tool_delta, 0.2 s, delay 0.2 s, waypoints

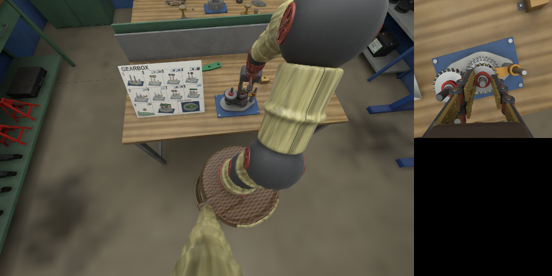R 207 695 556, 3 98 18, 99 -1 -11, 32. Camera 841, 0 93 36, 100 0 0

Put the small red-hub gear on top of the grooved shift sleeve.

R500500501500500500514
